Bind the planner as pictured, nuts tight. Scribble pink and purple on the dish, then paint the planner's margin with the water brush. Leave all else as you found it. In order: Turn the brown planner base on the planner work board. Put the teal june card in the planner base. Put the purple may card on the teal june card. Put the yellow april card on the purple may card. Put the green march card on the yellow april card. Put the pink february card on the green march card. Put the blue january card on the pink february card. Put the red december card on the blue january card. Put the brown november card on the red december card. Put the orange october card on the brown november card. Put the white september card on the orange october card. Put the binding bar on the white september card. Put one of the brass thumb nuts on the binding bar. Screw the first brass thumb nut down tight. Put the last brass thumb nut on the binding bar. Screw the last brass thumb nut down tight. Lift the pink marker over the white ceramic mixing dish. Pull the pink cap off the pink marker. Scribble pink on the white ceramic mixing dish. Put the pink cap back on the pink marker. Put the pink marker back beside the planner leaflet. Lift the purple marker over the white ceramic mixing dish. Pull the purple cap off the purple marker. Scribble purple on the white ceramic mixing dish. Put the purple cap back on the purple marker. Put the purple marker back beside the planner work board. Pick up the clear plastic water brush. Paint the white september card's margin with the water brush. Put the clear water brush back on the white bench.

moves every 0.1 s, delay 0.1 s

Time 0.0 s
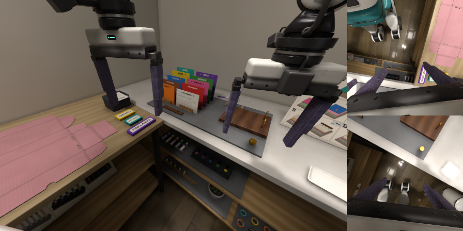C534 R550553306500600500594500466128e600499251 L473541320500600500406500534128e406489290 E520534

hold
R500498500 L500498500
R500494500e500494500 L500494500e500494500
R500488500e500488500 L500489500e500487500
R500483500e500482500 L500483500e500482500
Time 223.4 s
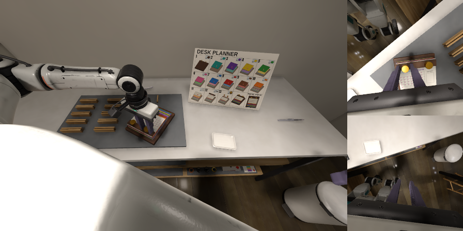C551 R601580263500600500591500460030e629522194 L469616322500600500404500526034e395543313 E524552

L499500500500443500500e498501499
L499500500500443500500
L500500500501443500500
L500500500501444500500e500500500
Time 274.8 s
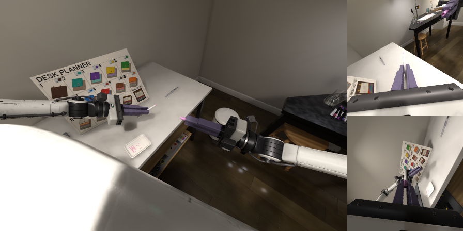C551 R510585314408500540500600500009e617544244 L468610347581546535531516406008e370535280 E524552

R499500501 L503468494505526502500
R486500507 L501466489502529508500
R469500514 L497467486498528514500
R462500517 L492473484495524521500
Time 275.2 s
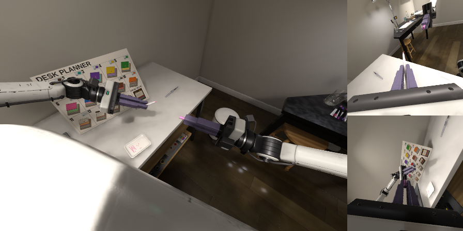C551 R505585316408500540500600500009e614547249 L468596343585552504492521402008e371534284 E524552

R464500516 L491477482493520526500
R470500513 L497482482494515523500
R475500511 L504488483496510518500
R485500507 L506494488497505510500e511503515
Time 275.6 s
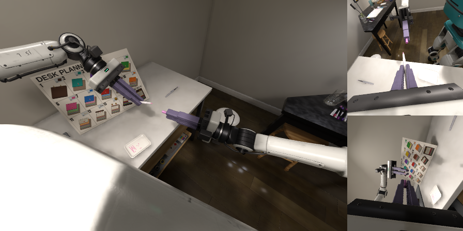C551 R492585322408500540500600500009e607552255 L465587337563575480464506407008e376534292 E524552

R495500503 L503498495
hold
R500499500
hold
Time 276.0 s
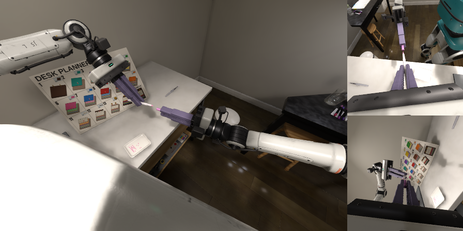C551 R488584324408500540500600500009e605553257 L467585334555579475459500409008e378534296 E524552

hold
hold
R522500491 L505514494493497491500
R543500481 L510528489485494483500
R550500477 L518535487479493481500
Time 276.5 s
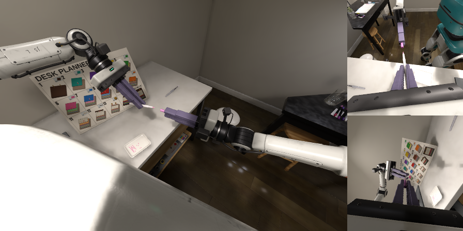C551 R494585322409500541500600500009e607552255 L469589332563572471462496408008e378535295 E524552

R546500479 L526538486475494484500
R529500487 L532539488472498492500
L534536491471503502500
L531529492473507514500
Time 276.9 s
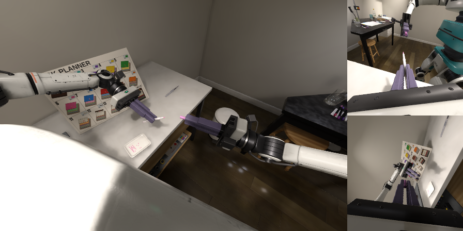C551 R510584314409500540500600500009e618544243 L482607326575541448463460416008e390547308 E524552

L525522493477510523500
L516515495483511530500
L508510494488511533500
L499505493493510535500
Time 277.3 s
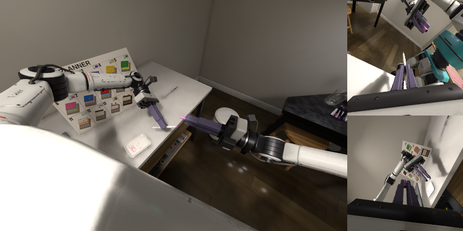C551 R510584314408500540500600500009e618544243 L490614324550546427473428436008e409552319 E524552

L491502492496509537500
L482499491500507537500
L476496491503506537500
L470493490505504537500
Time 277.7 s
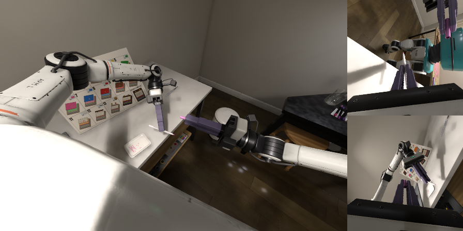C551 R510584314408500540500600500009e618544243 L483615319505561421515421440008e428544327 E524552

L464492489507502537500
L457492489509499536500
R500500500 L452492489509497535500e495478500
L448493490508494534500
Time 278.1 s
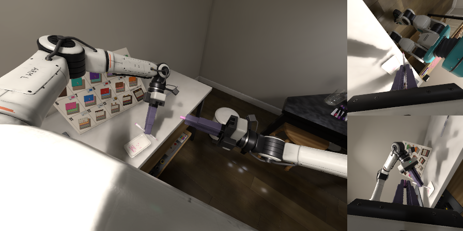C551 R510585314408500540500600500009e618545244 L464612314470563429553449432008e428535328 E524552

L448496491508492532500
L456504493506493525500
L468510495504495517500
L483508497501497509500
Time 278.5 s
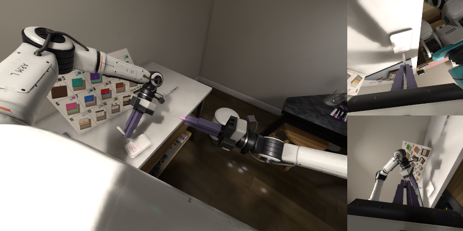C551 R510585314408500540500600500009e618545244 L447613311455556431573478435008e424533327 E524552

L496503499500499503500
hold
hold
L500500500
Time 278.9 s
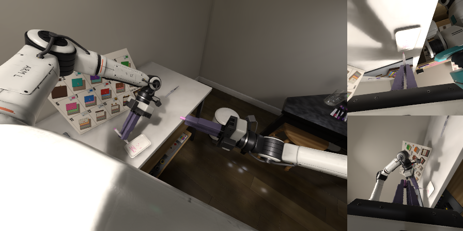C551 R510585314408500540500600500009e618545244 L444614311453554430575483436008e423534327 E524552

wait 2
L500509500
L500516501
L500515500
L500510500
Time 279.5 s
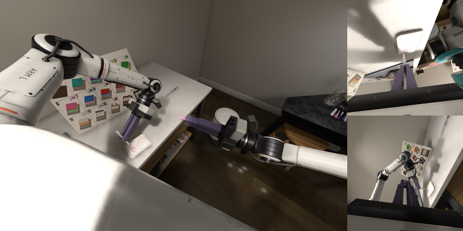C551 R510585314408500540500600500009e617545244 L444619311453553430575482436008e425537327 E524552

hold
hold
hold
L508503492
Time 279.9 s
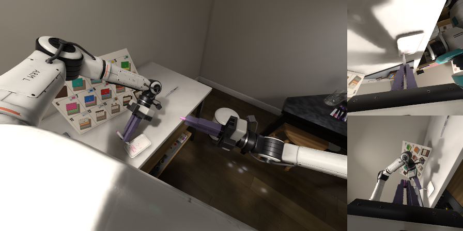C551 R510585314408500540500600500009e617545244 L444619311453553430575482436008e425538327 E524552

L517502483
L521502479
L518502482
R500500500 L504502497
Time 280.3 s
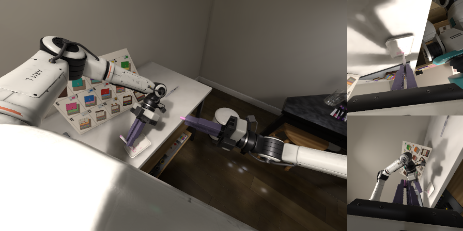C551 R510585314408500540500600500009e617545244 L451619304452554431575484436008e428538328 E524552

L490502513
L482502523
L482501522e495496499
L496501505e503495501
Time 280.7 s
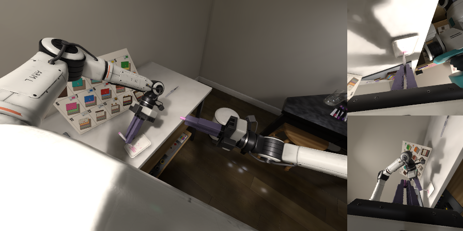C551 R510585314408500540500600500009e618545244 L447619310454553429575481437008e426538328 E524552

L513501488e506497501
L521502479
L519502480
L505502496
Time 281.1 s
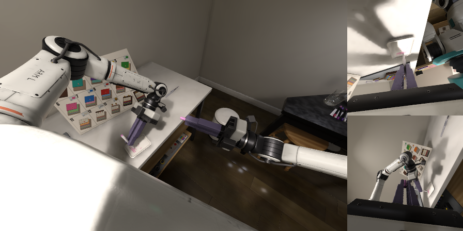C551 R510586314408500540500600500009e617545244 L451620306452554431575484436008e429538328 E524552

L491502513
L482502523
L483502521
L497501506
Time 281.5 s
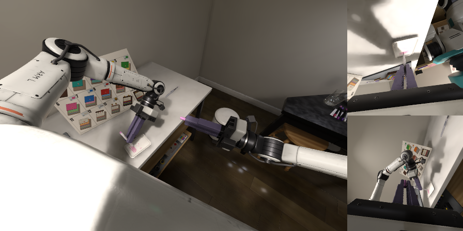C551 R510585314408500540500600500009e617545244 L447620311454553429575481437008e428539328 E524552

L512501488
L521502479
L520502480
L505502496
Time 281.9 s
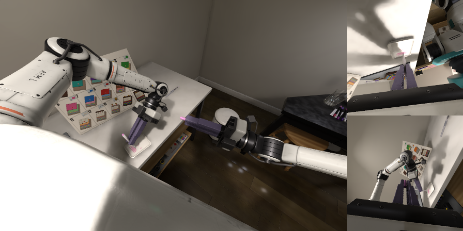C551 R510585314408500540500600500009e617545244 L453620306452554431575484436008e430539328 E524552

L490502513
L482502522
L483501521
L496501505e502497501
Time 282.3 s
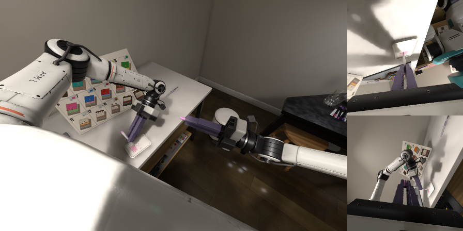C551 R510585314408500540500600500009e617545244 L448620313454553429575481437008e428539328 E524552

L512501488e505497501
L521502479e508499501
L520502480
L506502496
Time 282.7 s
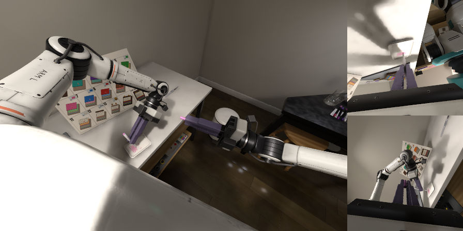C551 R510585314408500540500600500009e618545244 L453620308452554431575483436008e430538328 E524552

L490502513
L482502522
L483501521
L497501505
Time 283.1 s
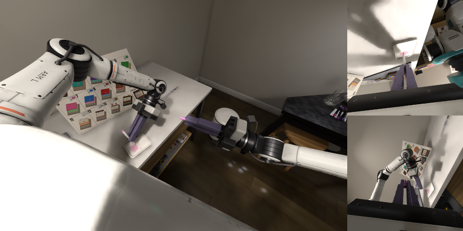C551 R510585314408500540500600500009e618545244 L449620313454553429575481437008e430539328 E524552

L513501488
L521501479
L520502480
L506501494
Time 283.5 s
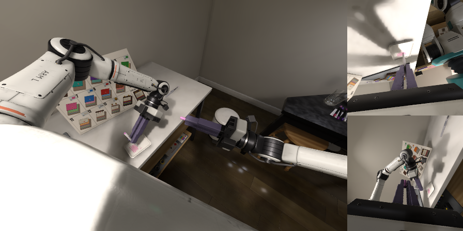C551 R510585314408500540500600500009e617545244 L455620308452554431575484436008e432539328 E524552

L492502511
L484501520
L483501521
L489501513
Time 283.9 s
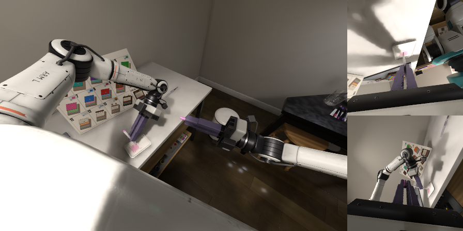C551 R510585314408500540500600500009e618545244 L450620314454553429575482437008e430540328 E524552

L496500504
L499492501e498490500
L500485500
L501488500
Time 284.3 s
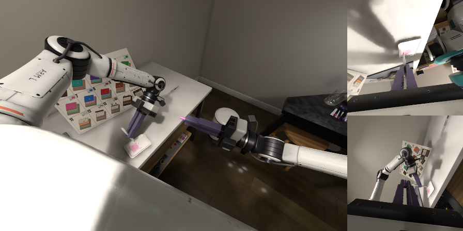C551 R510585314408500540500600500009e618544243 L449616315453554430575483436008e429536328 E524552

hold
hold
hold
L503495509503507486500
